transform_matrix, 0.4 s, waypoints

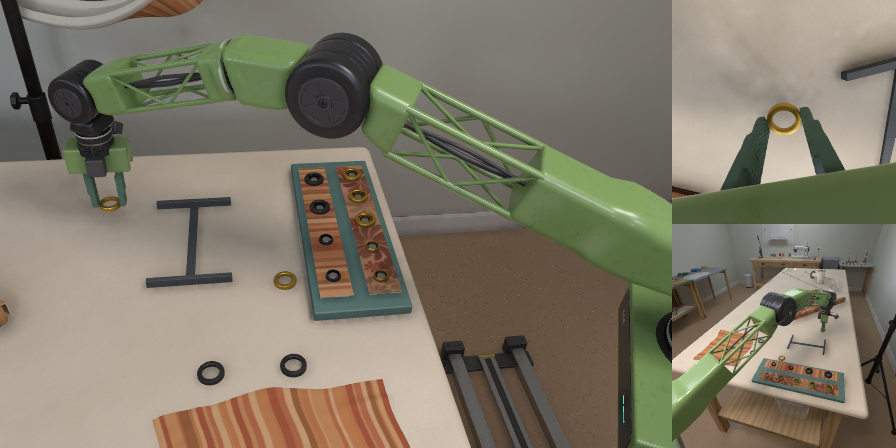R 1162 50 37, 0 0 -100, -88 -47 0, 40. Base. Camera 436 830 784, 24 -74 -62, -94 -34 4
matrix: 0.466 -0.885 0.002 1.162 -0.885 -0.466 0.001 0.050 0.000 -0.002 -1.000 0.037; gripper: 0.040
base: 0.000 0.000 0.000

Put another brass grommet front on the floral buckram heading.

matrix: 0.463 -0.887 0.000 1.161 -0.887 -0.463 0.003 0.050 -0.003 -0.002 -1.000 0.063; gripper: 0.032
